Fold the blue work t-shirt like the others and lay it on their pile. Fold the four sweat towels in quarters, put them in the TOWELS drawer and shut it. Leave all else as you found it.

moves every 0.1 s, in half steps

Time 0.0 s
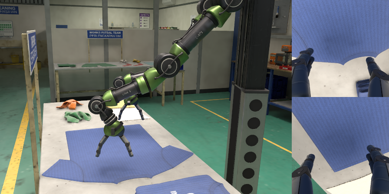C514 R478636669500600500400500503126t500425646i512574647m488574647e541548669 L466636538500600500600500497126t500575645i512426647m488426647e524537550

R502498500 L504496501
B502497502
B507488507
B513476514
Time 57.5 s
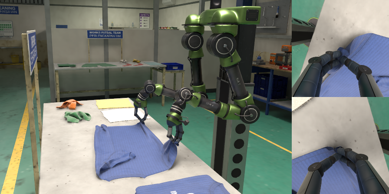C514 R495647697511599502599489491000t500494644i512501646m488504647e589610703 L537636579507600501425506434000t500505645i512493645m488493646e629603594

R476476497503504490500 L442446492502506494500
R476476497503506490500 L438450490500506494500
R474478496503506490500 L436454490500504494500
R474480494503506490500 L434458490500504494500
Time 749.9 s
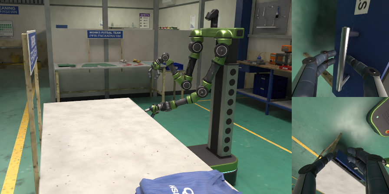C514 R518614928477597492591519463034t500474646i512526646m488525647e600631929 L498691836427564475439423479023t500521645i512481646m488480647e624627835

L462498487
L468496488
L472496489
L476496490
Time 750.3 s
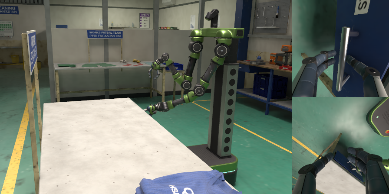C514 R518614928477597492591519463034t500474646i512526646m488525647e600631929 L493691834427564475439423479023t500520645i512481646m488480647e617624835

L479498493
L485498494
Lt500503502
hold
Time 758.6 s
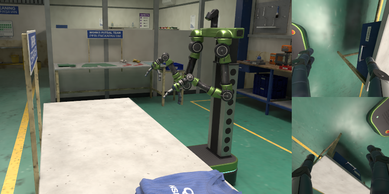C514 R518614928477597492591519463126t500425645i512574646m488574647e600631929 L558646829464592488410462479126t500575645i512426646m488426646e673632822

hold
hold
hold
hold
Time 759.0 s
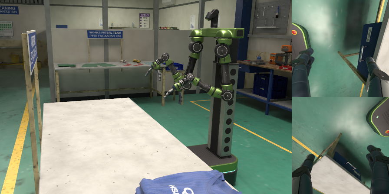C514 R518614928477597492591519463126t500425645i512574646m488574647e600631929 L559646829464593488410463478126t500575645i512426646m488426646e673631822

hold
hold
hold
hold
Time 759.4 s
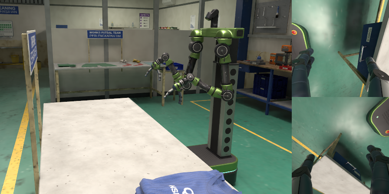C514 R518614928477597492591519463126t500425645i512574646m488574647e600631929 L559646829465593488410463478126t500575645i512426646m488426646e673632822

hold
hold
hold
hold
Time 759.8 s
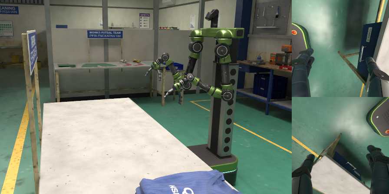C514 R518614928477597492591519463126t500425645i512574646m488574647e600631929 L559646829465593488410463478126t500575645i512426646m488426646e673632822

done
